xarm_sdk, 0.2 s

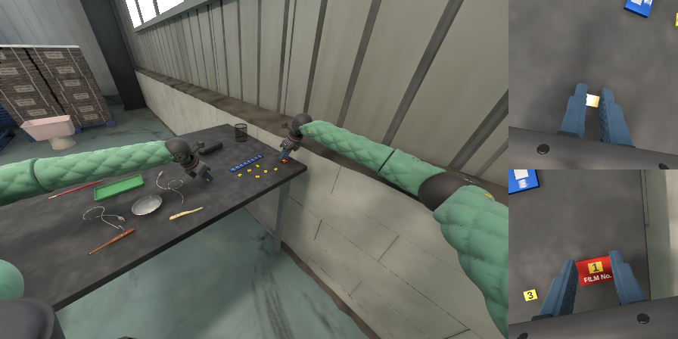R 937 65 32, 19 30 -94, 85 -53 0, 36. L 689 379 15, 45 -20 -87, -41 -91 0, 15. Camera 148 26 485, 79 20 -57, 25 -97 0
right.set_servo_cartesian([936.6, 65.1, 32.1, 179.8, -20.7, 58.4])
right.set_gripper_position(276)
left.set_servo_cartesian([689.1, 378.8, 15.4, 180.0, -29.4, -24.4])
left.set_gripper_position(114)

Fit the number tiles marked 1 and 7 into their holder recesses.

right.set_servo_cartesian([934.6, 63.1, 38.2, 179.9, -21.0, 57.4])
left.set_servo_cartesian([691.2, 377.3, 18.5, 179.9, -29.4, -23.4])
left.set_gripper_position(61)
